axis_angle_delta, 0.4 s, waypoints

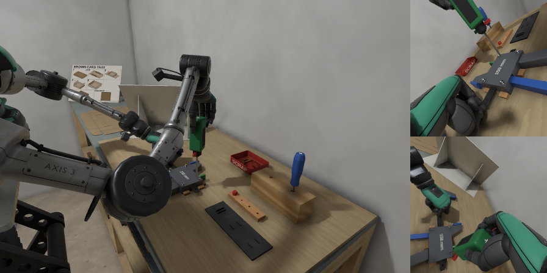R 542 -28 239, -2 -1 -100, 65 76 -2, 35, tips 23 21 124, 20 72 126, 4 70 125, -13 67 121, -27 66 109. L 513 134 41, 22 -17 -96, -75 60 -27, 0, tips 21 -43 80, 18 -44 123, 6 -43 74, -10 -40 66, -22 -38 59. Base. Camera 190 -629 508, 49 77 -40, 84 -53 0

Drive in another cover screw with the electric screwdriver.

right position: 0.1 -0.1 0.2; rotation: -0.01 -0.01 1.00 5.3; gripper: 2.0; thumb: -0.5 3.4 -1.2; index: 0.0 -2.2 -0.7; middle: 0.0 -0.9 -0.3; ring: 0.1 -0.1 0.0; little: 0.0 0.0 0.0
left position: 0.1 0.1 -0.5; rotation: 0.72 0.68 0.16 0.3; thumb: 0.1 -0.1 0.1; index: -0.4 -0.9 0.2; middle: 0.0 0.0 0.0; ring: 0.0 0.1 0.0; little: 0.0 0.0 0.0
base: 0.0 0.0 0.0
